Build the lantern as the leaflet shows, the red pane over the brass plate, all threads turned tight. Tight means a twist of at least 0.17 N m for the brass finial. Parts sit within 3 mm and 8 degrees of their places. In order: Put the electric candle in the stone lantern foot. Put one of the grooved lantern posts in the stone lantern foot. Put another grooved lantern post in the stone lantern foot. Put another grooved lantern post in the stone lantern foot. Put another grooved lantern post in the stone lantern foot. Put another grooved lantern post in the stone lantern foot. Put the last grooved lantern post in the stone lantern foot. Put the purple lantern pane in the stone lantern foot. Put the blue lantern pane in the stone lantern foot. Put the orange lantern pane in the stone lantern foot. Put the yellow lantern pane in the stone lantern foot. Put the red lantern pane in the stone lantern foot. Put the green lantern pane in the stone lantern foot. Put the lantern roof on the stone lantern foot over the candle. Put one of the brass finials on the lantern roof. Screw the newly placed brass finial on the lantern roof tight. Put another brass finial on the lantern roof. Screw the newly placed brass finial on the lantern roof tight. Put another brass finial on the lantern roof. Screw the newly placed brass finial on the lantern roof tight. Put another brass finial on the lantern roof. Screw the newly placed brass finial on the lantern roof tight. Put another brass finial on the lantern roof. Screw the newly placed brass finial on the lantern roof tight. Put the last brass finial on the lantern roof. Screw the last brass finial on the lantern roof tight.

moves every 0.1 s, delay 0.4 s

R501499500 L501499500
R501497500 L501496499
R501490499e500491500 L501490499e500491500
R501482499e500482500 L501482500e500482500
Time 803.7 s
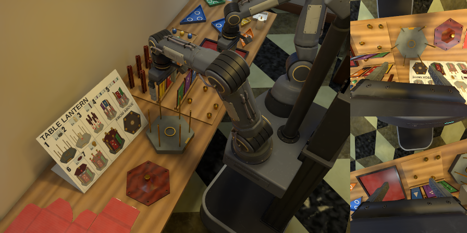C552 R555744517500600500440500420110e625649516 L488732461500600500440500420110e534650401

R501478499e499478500 L501478500e499478501
R501480500e499479500 L501479499e499479501
R501484500e498482501 L501484499e499482501
hold
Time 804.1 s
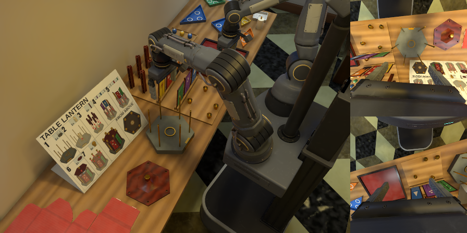C552 R555741517500600500440500420110e625648516 L488729460500600500440500420110e535649401

L501498500
hold
hold
hold
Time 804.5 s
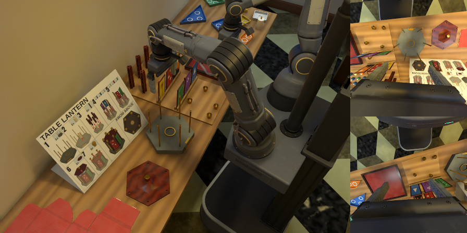C552 R555733517500600500440500420110e625639516 L488721460500600500439500420110e534640401

R508500512501502500460
R515502526501505500460
R523503541501508500460
R527504551502510501460
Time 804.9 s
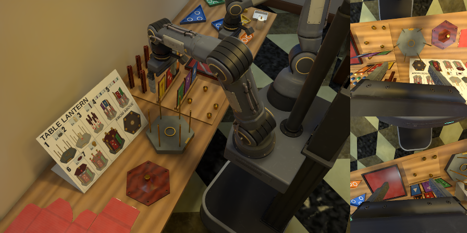C552 R555733517500600500440500420110e624638516 L488722461500600500440500420110e534640401

R531505556502511501470
R531505555502511500500
R530505557503511500500
R530505558503511500500
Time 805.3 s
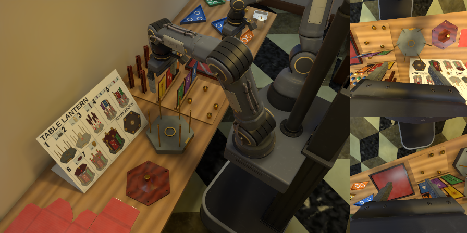C552 R562734530500600501433501426083e629638517 L488722461500600500440500420110e534640401

R531505556502511500500
R531505556502511501500
R530505556503511501500
R530505556503511500500
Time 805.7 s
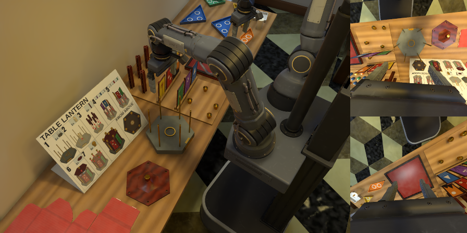C552 R575737555500600504422502438060e634639518 L488721461500600500440500420110e534640401

R530505556503511501500
R531505557503511501500
R531505556503511501500
R530505555503511501500
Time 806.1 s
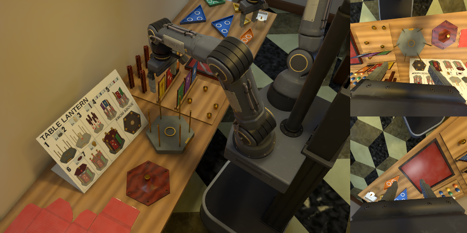C552 R588739579500600507412503452060e632641522 L488721461500600500440500420110e534640401

R530505556503511501500
R529505556502511501500
R530505556502511502500
R530505556503511502500
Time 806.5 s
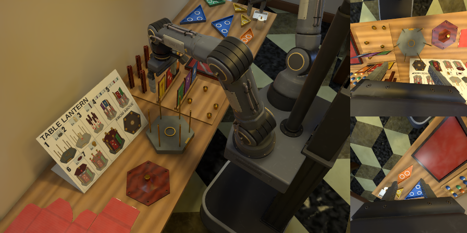C552 R601742604500600510406503467060e627645532 L488721461500600500440500420110e534640401

R530506555503511502500
R528510554503511501500
R523526544502509501500
R515542530502506501500
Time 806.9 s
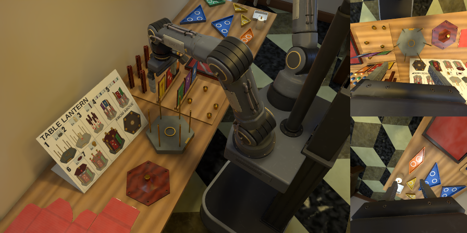C552 R612744625500599512402502481060e624656546 L488721461500600500440500420110e534640401

R508551515
R502548504
R499536499
R499522498
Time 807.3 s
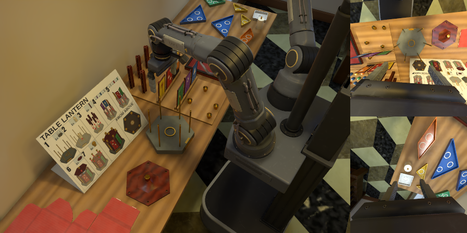C552 R624750647500599515400501496060e625676562 L488721461500600500440500420110e534640401

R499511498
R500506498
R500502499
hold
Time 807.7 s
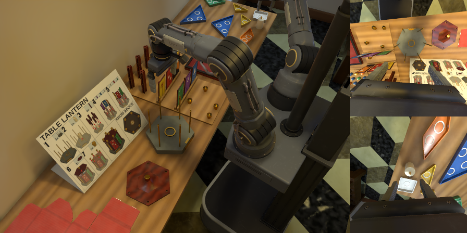C552 R626770652500599516400500498060e625688567 L488721461500600500440500420110e534640401

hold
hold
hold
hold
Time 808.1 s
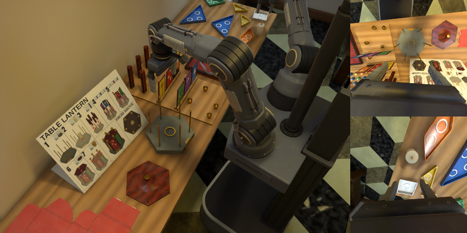C552 R626774652500599516400500498060e625690568 L488721461500600500440500420110e534640401

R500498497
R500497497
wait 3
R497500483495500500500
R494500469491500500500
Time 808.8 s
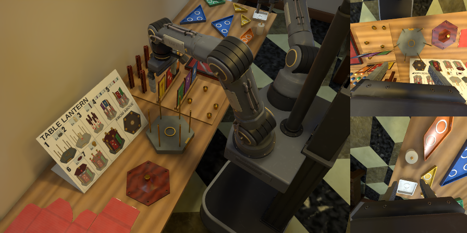C552 R626774651500599516400500498060e625689568 L488721461500600500440500420110e534640401

R493499466490500500500
R495498473492500500500
R497499481494501500500
R498499489
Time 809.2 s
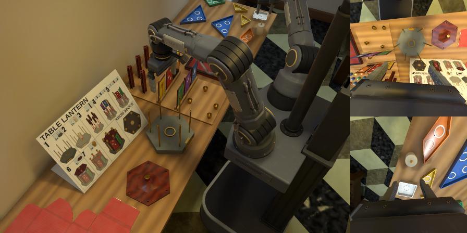C552 R625774647500599511400500498060e625688567 L489721461500600500440500420110e534640401

R499499494498500500500
hold
R500499498
hold
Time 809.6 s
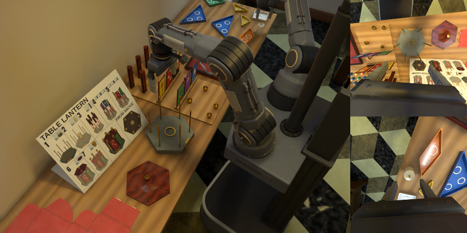C552 R623774637500600501400500499060e624683565 L488721461500600500440500420110e534640401

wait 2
R500507498
R500517498
R500523498
R500523499
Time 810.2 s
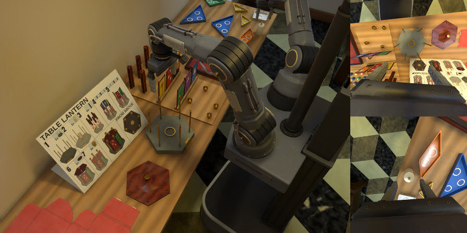C552 R623774636500600500400500499060e624683565 L488721461500600500440500420110e534640401

R500521499
R501518498501500500460
R501509498501500500460
R500502499500500500460
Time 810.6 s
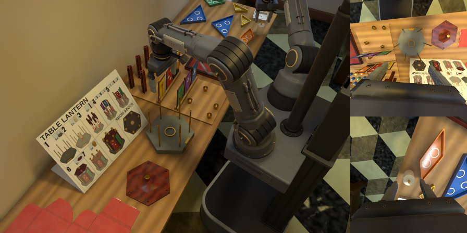C552 R623781636500600500400500499060e623686566 L488721461500600500440500420110e534640401

hold
R500499499500500500460
R500499498500500500490
R500496498500500500490
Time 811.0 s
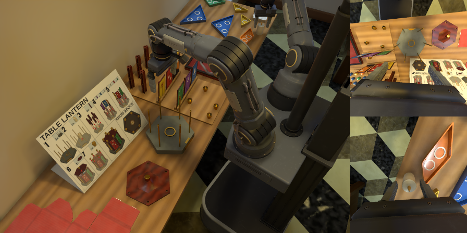C552 R623788636500600500400500499060e623690568 L488721461500600500440500420110e534640401

R500484499500500500490
R500469499
R498452495
R494443489500499500500
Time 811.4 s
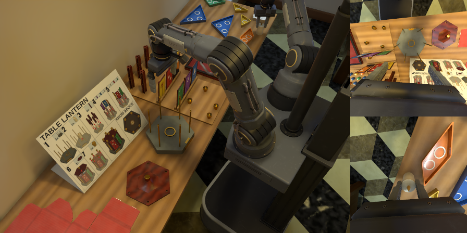C552 R623788636500600500400500499036e623690568 L488721461500600500440500420110e534640401

R485441478
R478449467500498500500
R471462458500497500500
R466473452499497500500
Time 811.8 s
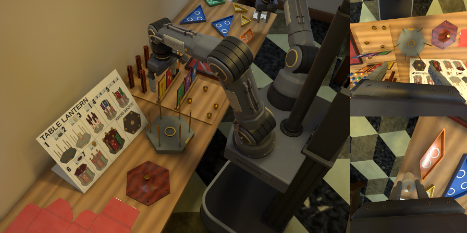C552 R622777636500600500400500499036e623683565 L488721461500600500440500420110e534640401

R463479448499497500500
R463482447500497500500
R464484447500497500500
R463485447499497500500
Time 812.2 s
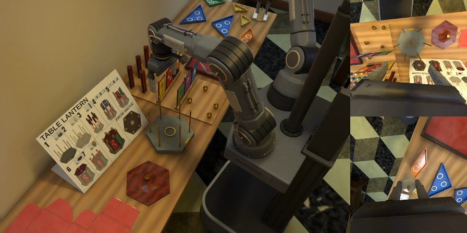C552 R614756623500600501400500496036e622663552 L488721461500600500440500420110e534640401

R463485447499497500500
R462484447499496500500
R464484448500496500500
R463484447500497500500
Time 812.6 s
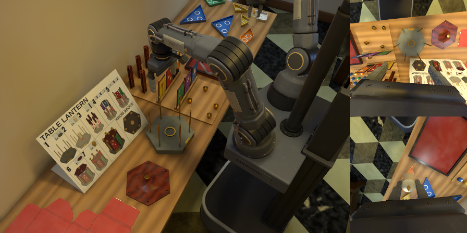C552 R598748601500600501400500491036e622649537 L488721461500600500440500420110e534640401

R464484447499497500500
R464485449499497500500
R466486452500497501500
R470487456500497501500
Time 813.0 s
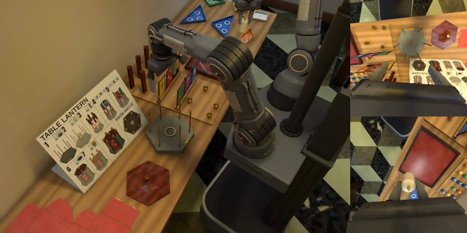C552 R584742582500600500401500487036e624642526 L488721461500600500440500420110e534640401

R478490467
R486493479499499500500
R493496488499499500500
R497498494
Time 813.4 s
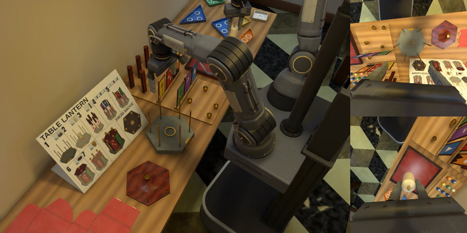C552 R566735558500600501402500482036e625640520 L488721461500600500440500420110e534640401

R499499497
R499499498
hold
hold
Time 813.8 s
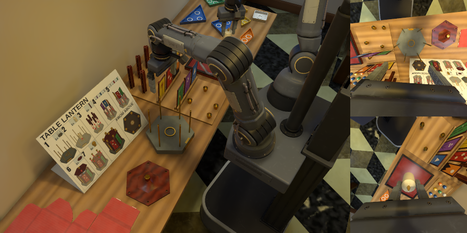C552 R559732547500600500402500480036e623639518 L488722461500600500440500420110e534640401

hold
hold
hold
R502500500
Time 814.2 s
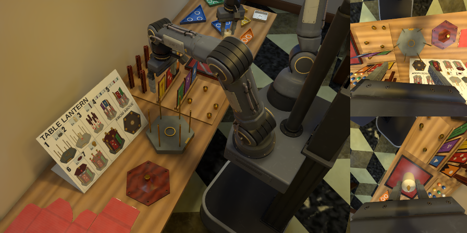C552 R558732546500600500402500480036e623639518 L488721461500600500440500420110e534640401

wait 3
B500500502
B500502510
B499504521
B499506532
B498507541
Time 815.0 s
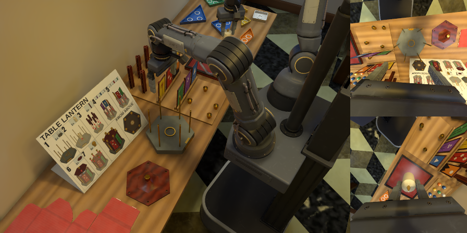C552 R558732547500600500402500480036e623639518 L488721461500600500440500420110e534640401

B498509550
B497510559
B497512566
B497513571
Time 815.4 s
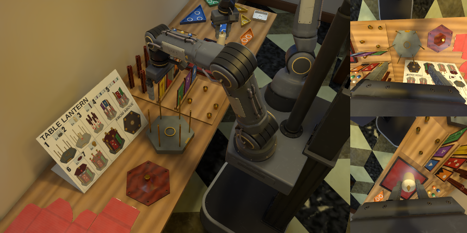C552 R550732541500600500404500473036e618639518 L486721450500600500445500416110e536640396

B497513577
B496514580
B496514581
B496514579
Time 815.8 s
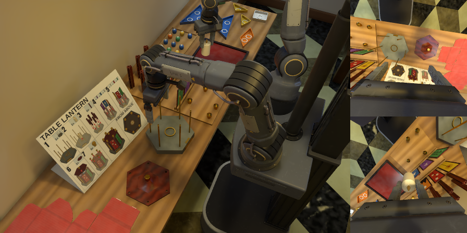C552 R531732524500600500410500456036e603639514 L485721423500600500462500408110e543640380

B496513576
R501500501 B497513574
B497512569
B497511563
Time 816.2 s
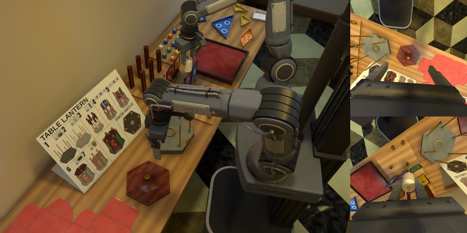C552 R513732501500600500422500438036e583639505 L489722393500600500482500402110e556640360

B498510556
B498508546
B498506535
B499505525
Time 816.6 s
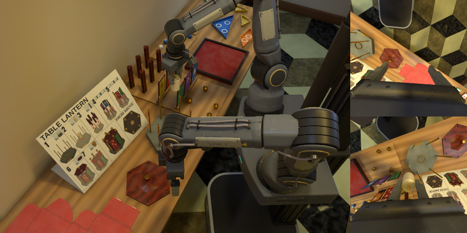C552 R499732471500600500439500421036e568639493 L501722360500600500506500400110e573640346

B500503514
hold
hold
hold
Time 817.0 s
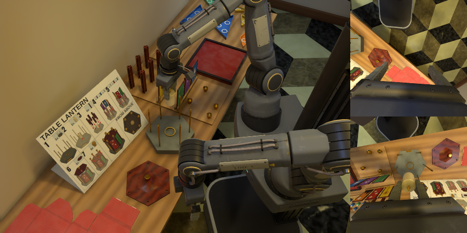C552 R494732453500600500449500414036e559639483 L511721343500600500518500402110e585640338

hold
hold
R501513502
R502528503500501500500
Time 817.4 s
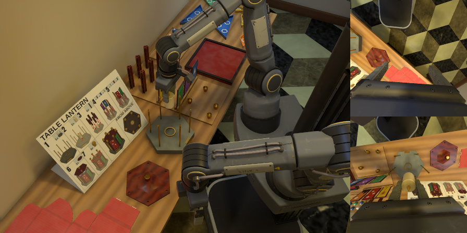C552 R494732451500600500451500413036e558639481 L512721341500600500520500402110e587640337

R502539503
R501543502
R501546501
R501545500
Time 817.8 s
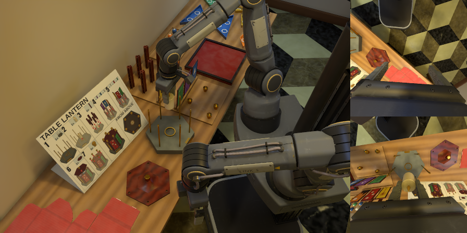C552 R494734451500600500451500413036e557639481 L512721341500600500520500402110e587640337

R502544500
R501539500
R501527500
R501515501
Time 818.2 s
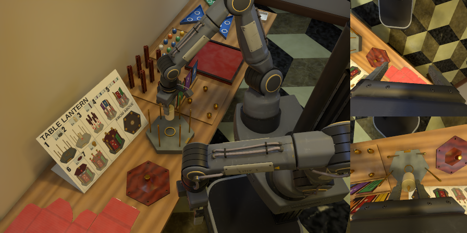C552 R494753452500600500450500413036e548642476 L512721342500600500520500402110e587640337

R501508501
R501505500
R501504500
R501504500
